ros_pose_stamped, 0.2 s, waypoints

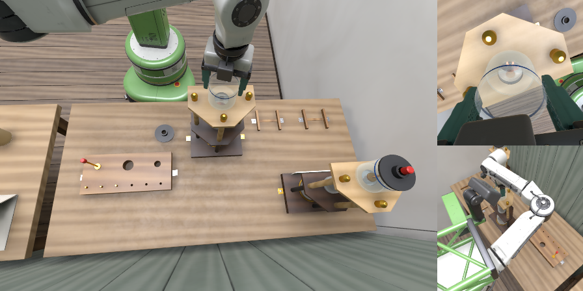R 657 447 1113, 0 0 -100, -13 -99 0, 80. Base. Camera 964 424 1541, -31 4 -95, -7 100 7
pose: {position: {x: 0.6575, y: 0.4470, z: 1.1127}, orientation: {x: 0.998, y: -0.066, z: 0.000, w: 0.002}}
gripper: {position: 0.0796}
base: {forward: 0.0000, left: 0.0000, turn_left: 0.000}

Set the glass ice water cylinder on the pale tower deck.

pose: {position: {x: 0.6574, y: 0.4468, z: 1.1094}, orientation: {x: 0.998, y: -0.065, z: 0.001, w: -0.001}}
gripper: {position: 0.0926}
base: {forward: 0.0000, left: 0.0000, turn_left: 0.001}
